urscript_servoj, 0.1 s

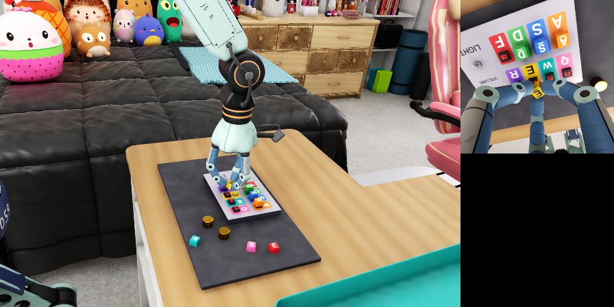R joints 4 38 97 1 36 132, 498 -33 72, -1 0 -100, -72 -69 1, 14, tips 0 -14 146, 12 7 145, -14 8 146. Torso joints 243. Base. Camera 240 -656 517, 33 81 -49, 94 -34 7
servoj([0.0617, 0.6655, 1.6901, 0.0144, 0.6300, 2.3047])
rq_move(231)
set_thumb([0.000, -0.014, 0.146])
set_index([0.012, 0.007, 0.145])
set_middle([-0.014, 0.008, 0.146])
set_torso([0.243])
set_base([0.000, 0.000, 0.0000])

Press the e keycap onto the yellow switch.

servoj([0.0507, 0.6757, 1.7012, 0.0168, 0.6119, 2.5119])
rq_move(255)
set_thumb([0.000, -0.004, 0.140])
set_index([0.000, 0.001, 0.138])
set_middle([0.000, -0.001, 0.137])
